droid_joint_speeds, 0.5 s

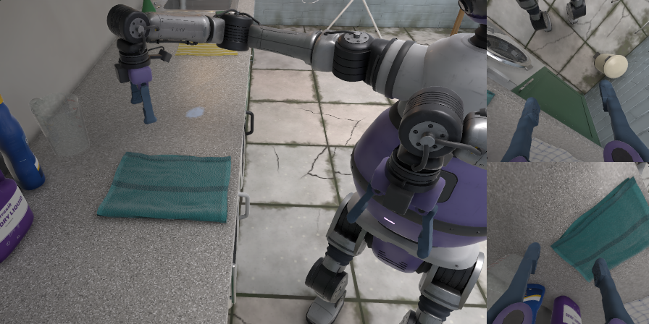R joints 82 84 -63 79 -96 107 -163, 410 -639 1077, 3 -2 -100, 38 92 -1, 89. L joints 102 11 -83 89 102 -99 80, 445 -6 1105, 0 0 -100, 0 100 0, 100. Torso joints 249. Camera 883 36 1569, -61 -46 -65, -60 80 0

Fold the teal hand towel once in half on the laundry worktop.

[0.02, 0.06, 0.04, 0.16, 0.08, 0.10, 0.11, 0.00, 0.00, 0.00, 0.00, 0.00, 0.00, 0.00, 0.00, 0.00, 0.000]
